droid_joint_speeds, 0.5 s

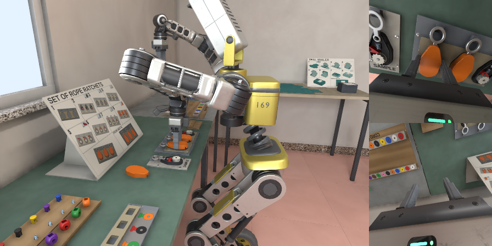R joints 144 57 -113 90 -61 113 39, 389 -329 314, 0 0 -100, 9 100 0, 62. L joints 111 20 -113 135 -86 66 107, 247 54 31, 1 0 -100, -6 -100 0, 49. Torso joints 288. Base. Camera 104 984 425, 12 -94 -31, -99 -12 0

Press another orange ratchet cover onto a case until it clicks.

[0.00, 0.00, 0.00, 0.01, 0.00, 0.00, 0.00, 0.43, 0.03, 0.02, 0.04, 0.01, 0.06, 0.02, -0.02, 0.64, 0.001, 0.000, 0.000, 0.000]
